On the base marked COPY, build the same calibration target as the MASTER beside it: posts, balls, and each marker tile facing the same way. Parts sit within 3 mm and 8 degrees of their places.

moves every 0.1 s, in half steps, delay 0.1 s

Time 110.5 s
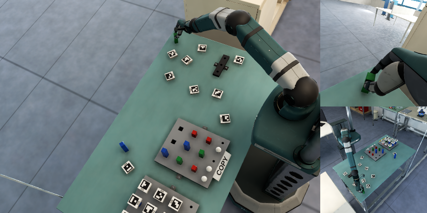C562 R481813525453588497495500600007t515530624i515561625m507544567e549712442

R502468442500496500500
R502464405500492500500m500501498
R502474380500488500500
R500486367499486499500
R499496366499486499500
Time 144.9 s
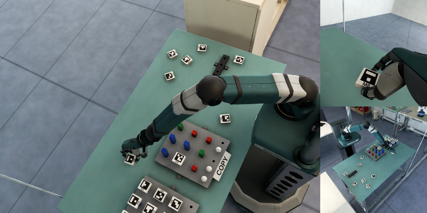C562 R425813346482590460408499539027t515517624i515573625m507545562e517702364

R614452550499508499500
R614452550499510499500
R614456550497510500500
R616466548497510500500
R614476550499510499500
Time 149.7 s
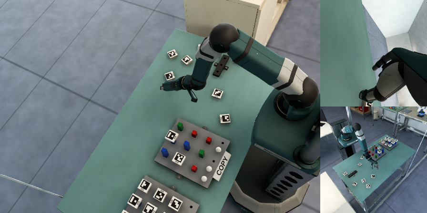C562 R470816442483583552402484493039t515509624i515584626m507543574e530690408

R498530592541486485500
R498518561527490490500
R501508530514496494500
R500500508
R501500501500500500500
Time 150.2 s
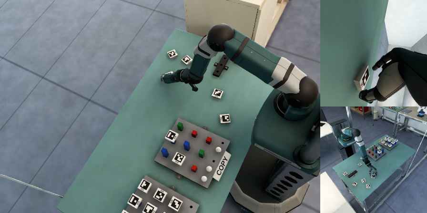C562 R469822462484566573402500479039t515509624i515584626m507543574e529701417

R500500500
R500506500t500505500i500496500
R499514499
R497518500501500501500i500495500
R499518501t500504500i500495500
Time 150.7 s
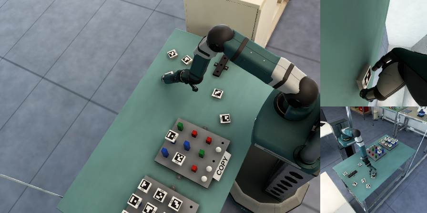C562 R469824462484566573402500479034t515513624i515581626m507543574e529702417

R500514500i500495500
Rt500503500i500494500
Rt500504500i500494500
Rt501500500i500499500
R500500500t501504499i501496499m500500499
Rt501508499i501492498m500500497
R499498501489506500500t501510499i501491498
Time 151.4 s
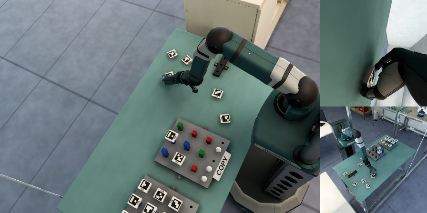C562 R469826462484566574402500478028t515516624i515575626m507543574e528705418

R499496504472516497500i501491499m500500497
R496496507456528496500t501510499m500500497
R496496510445538496500m500500497
R496496510441548500500m500500497
R497496508442554504500
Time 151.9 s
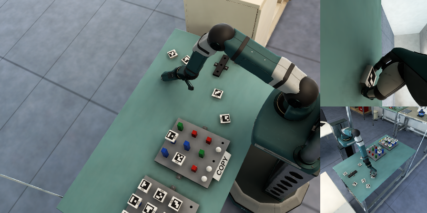C562 R469826463497584555400498497026t514517624i515574625m507543569e530700418

R497498508446556508500t503509499i501490498m500500497
R499500510452560514500
R501502510456562518500m500500497
R504502510460564522500
R507502507463564528500
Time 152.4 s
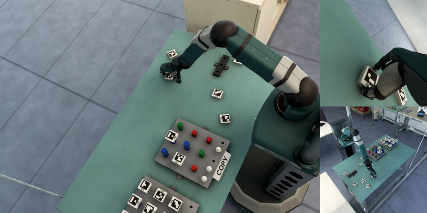C562 R469825464504599510412499547026t514517624i515573625m507543566e532699420

R508502506466562531500i501491499m500501498
R507504504469562537500
R508504503473560541500
R511506500476556547500
R513508501479552552500
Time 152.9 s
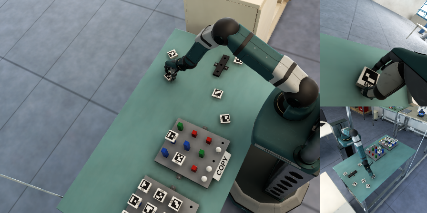C562 R469825464473595485450500587027t515517624i516574626m507544563e534699423

R511510500483544551500
R508510500487534544500
R506508500494520531500
R503504500499510516500
hold
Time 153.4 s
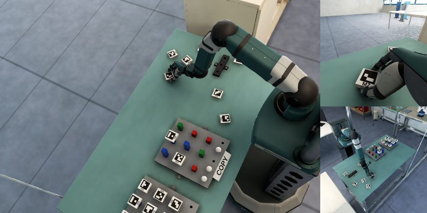C562 R470826464435575489483500599027t516517624i516573626m507544563e533705425

R500502500500500500500
hold
Rt500505499i500496499
Rt500499500i500501500
Rt500498500i500502500
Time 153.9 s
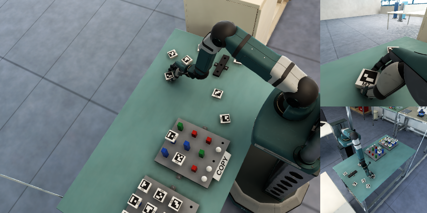C562 R470826464433573489484500599026t516517624i516573626m507544563e533706425

Rt500496500i500505500
Rt500491500i500511500m500499503
Rt499491500i499512500m500499506
R500500500t498492500i499511500m500498507
Rt498495500m500500506
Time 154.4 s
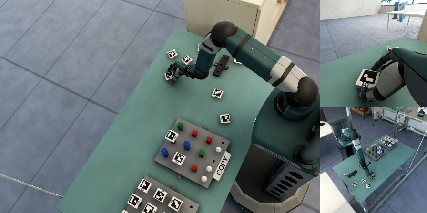C562 R470826464433573489484500599038t517509624i516582626m507543566e533706425

Ri499504499m499500505
Rt499503500i499500500m499501504
R497492500503494492500t499509500i500493500m500501501
R494478500507484476500t500513499i501489500m500500497
R489472500513468459500t500510500
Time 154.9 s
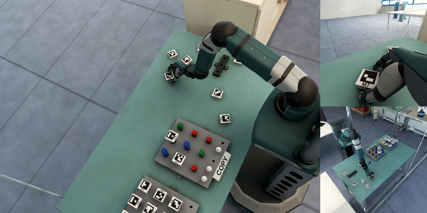C562 R470826464435575489483500599042t515508624i515587625m506543573e533705425

R487476499519454445500t500497500i500502500m500500502
R486486500524442442500
R487492499528436446500
R489494497533430453500
R490496493537428461500
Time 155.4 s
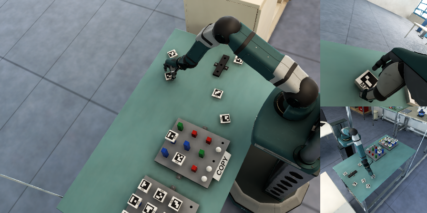C562 R469822464479597487444499583038t515511624i515583625m506544574e535696421

R492500491540428466500
R496502490544428470500
R497502489551428478500
R499502487555430485500
R501504487561436490500
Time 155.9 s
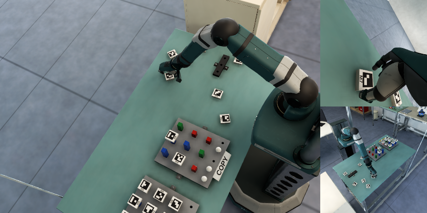C562 R468822463506597522405499531039t515510624i515584625m506544574e533696418

R504506487564440496500
R506506489562452500500
R506506492554464503500
R504506496537478503500
R503504497518490501500
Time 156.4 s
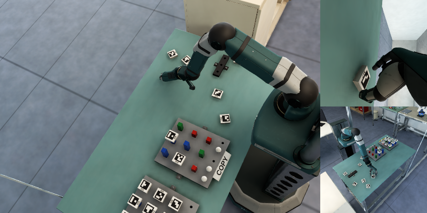C562 R468822462488572568401499483039t515510624i515584625m506544574e530699417

hold
hold
hold
R501508504t500506500i500495500
R501518504499502501500
